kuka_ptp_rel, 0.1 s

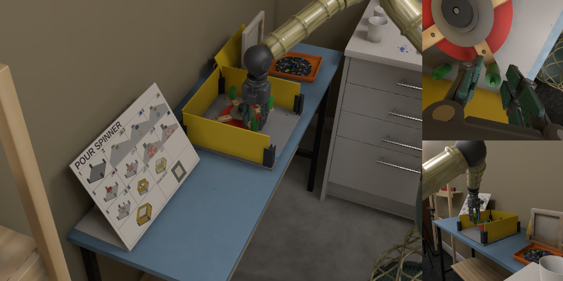R joints 128 21 55 97 -55 -71 -30, 736 -7 95, 0 0 -100, -100 2 0, 40. Torso joints 460. Base. Camera 331 1327 1173, 30 -71 -64, -92 -38 -1

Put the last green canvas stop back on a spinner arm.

GRIP(40.3)
